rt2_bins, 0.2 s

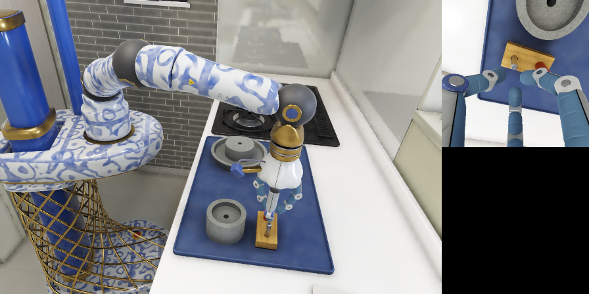R 471 -447 964, -1 0 -100, 50 87 0, 20, tips 0 -22 145, 14 8 144, -14 8 144. Base. Camera 259 -889 1429, 16 82 -55, 99 -16 5

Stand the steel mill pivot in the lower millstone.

0 128 128 128 128 128 128 230 128 121 131 136 133 133 120 133 132 128 128 128
